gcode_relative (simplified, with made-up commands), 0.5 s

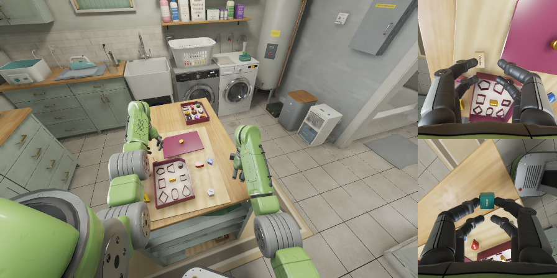R 530 -22 104, 0 0 -100, -100 0 0, 22, tips 18 -19 146, 18 19 146, -18 13 145, -18 -14 145. L 576 456 105, 0 0 -100, 68 -73 0, 34, tips 18 26 147, 18 -25 146, -18 -25 147, -18 25 147. Base. Head 15 45. Camera 96 5 746, 69 19 -70, 26 -97 -1

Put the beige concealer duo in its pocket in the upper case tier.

T1 G91 G1 X0.0 Y0.0 Z0.0 A0.0 B0.0 C0.0 S7.4
T2 G91 G1 X-14.4 Y10.2 Z-33.9 A0.0 B0.0 C0.0 S37.4
